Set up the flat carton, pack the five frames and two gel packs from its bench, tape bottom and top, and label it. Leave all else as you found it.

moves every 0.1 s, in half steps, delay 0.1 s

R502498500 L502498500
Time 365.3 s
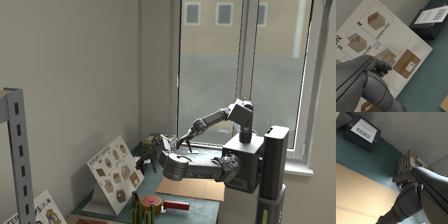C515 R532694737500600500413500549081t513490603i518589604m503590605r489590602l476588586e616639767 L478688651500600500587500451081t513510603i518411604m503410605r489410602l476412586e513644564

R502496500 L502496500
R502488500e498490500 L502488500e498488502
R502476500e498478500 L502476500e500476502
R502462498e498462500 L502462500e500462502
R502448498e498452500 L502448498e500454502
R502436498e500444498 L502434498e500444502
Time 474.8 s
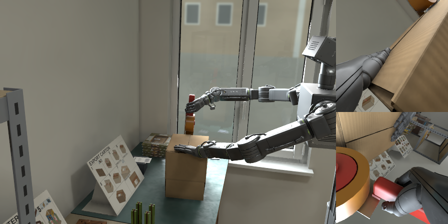C515 R532622714413537532473518406000t513526605i517540601m505529590r493525585l484531581e647593705 L530670645467588534561547437026t546413562i523377579m504371585r485378582l466397571e588617551

R502470490496502498500 Lm500499496
R504454490 Lt500500501m500498495
R506442488498504496500m501496495 Lt500500501m500499499l501501501
R506438482504504496500i495492495m501495494 Lm500499500
R502442474508504494500m501494493 Lt500501501m500502505r500503503
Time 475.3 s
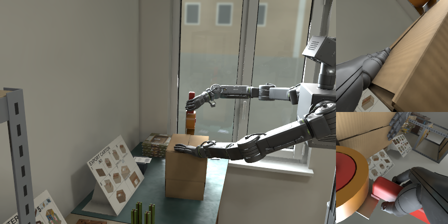C515 R532616713414538533472518406000t514525605i521539600m505528590r493525585l484531581e648589706 L530670645467588534561547437027t547412562i522377579m504369581r485378581l466396571e588616551

R498452458516502494500 Lt501501501i500501501
R492464444522502494500i495491495m502494493 Lt500501501r500503504
R492478434526502494500 Lr500503504
R490490430526500494500 Li500502502l500501502
R490498428524500496500 Li500503503m500501502
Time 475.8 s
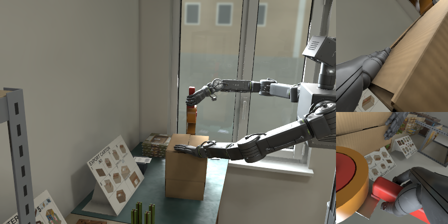C515 R531608705415536540471532410000t514525605i519539600m506528590r493524585l484531581e647582707 L530670645467588534561547437026t547413562i523378579m504370584r485378581l467396571e588617551

R488504426524500496500 Lt499501502i500503503m499502502l500502502
R488504424520500498500 Li500503504m499502503l500501501
R488504422516500498500e472486490 Li500503503m499501502
R488506422514500498500e472490488 Lt500501501m500501502l500501501
R488510424512500498500i498493496e468494486 Li500502502m500503503
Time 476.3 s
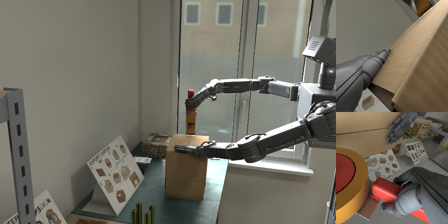C515 R529608692416530545472548417000t513524605i519538600m506528590r493524585l484530581e643579705 L530670645467588534561547437025t546413563i523380581m503371585r485378582l467397572e588617551

R488514428510500498500e468500484 Lt501501501m500501501l500500499
R488514430510500498500e466502484 Lt502501501m500504503l500500499
R488512430510500498500e462504480 L500510496m500501501r500502502l500499499
R488512432510500498500i500492495e464506480 L502506496t500501500i499502502m500501500
R490512440508500498500e468506482 L510496494t498500500
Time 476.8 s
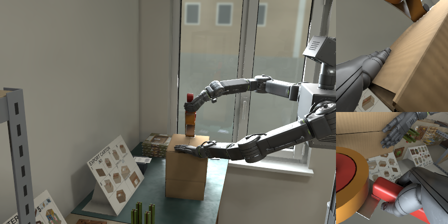C515 R527610678417528548473556421000t514525605i517538600m506528590r493524585l484530581e636579701 L531670645467588534561547437025t547413563i523380582m504371586r485379582l467397571e588617551

R492510452506500500500i500491495e474506486 L522486494500498500500t497500500
R496508464504500500500i500492495e480504490 L556484500500490500500t498499500i499501502m500502502r499502501
R500506474 L590484506500482500500m500500501
R502504480500500500500 L624488511500474500500i500499499r500499499e522538492
R504504486 L636494513500472500500t501500500m500499499e532544508
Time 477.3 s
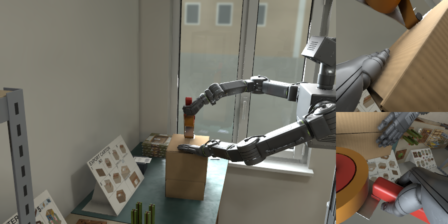C515 R525611670417525549474560425000t514525605i517537599m506528590r493524585l484530581e633579699 L539669645466588532565547440023t544412563i522381583m504372587r485381584l467396571e589620547

R502506486500500500500 L626504513500474500500t503500500m500499499e536544520
R500506482 L602514512500478500500r500499499e538540526
R496508466502500500500 L566520508e530530522
R492510448504500500500 L536522502500492500500t501500500i500499499e520520516
R488512422508500498500
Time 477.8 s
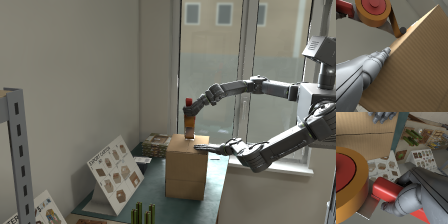C515 R525612667417525550474562426000t514525605i517537599m506528590r493524585l484530581e630579697 L559670648461588526573547451025t546412562i522380581m504371585r485378582l467396571e595627550

R486514400508500498500 L506512496
R484516386508500498500e432508440 Lt501501501i501501502l500501501
R481516382508500498500e430506432 Li501502502m500502502r501502502
R481516380510500498500e430506424 Lt502502502i501502502
R481516380510500498500e432506420 Lt501502502i501503503m500503503r501502503l500502502
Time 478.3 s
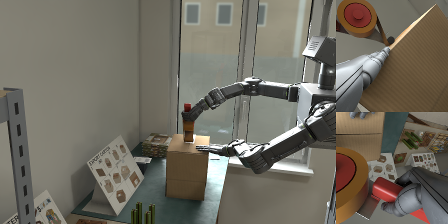C515 R522614648417522552475568431000t514524605i517537599m506528590r493524585l484530581e618580686 L560671648460588527573548452025t546412561i522378580m504370584r485377580l467396570e596628550

R481514378510500498500e434510414 Lt501502503r500502503e500504502
R481514378508500500500e440510408 Lm500503504e502504502
R484514384508500500500e444508406 L500508498i501503503l499502502
R486514390508500498500 Li501503504l499502503
R486514400508500498500 Lt501502503
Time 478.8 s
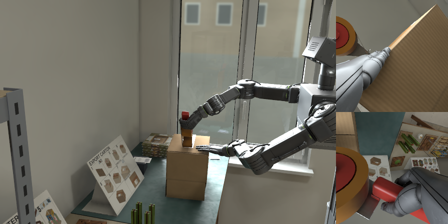C515 R519616625418518554476574438000t514524605i517537599m506528590r493524585l484530581e606581668 L560671648460588527573548452025t547412562i522379580m504370585r485377581l467397571e596628550

R488512408508500498500
R490508426514500498500 Ll500503503
R494502444520500498500 Lt502503503i501502502r500502502l500504504
R496496464528498496500 Lm499503503l500503503
R498492480536498494500e486474444 Lt501503503r500502502l499501501e502500502
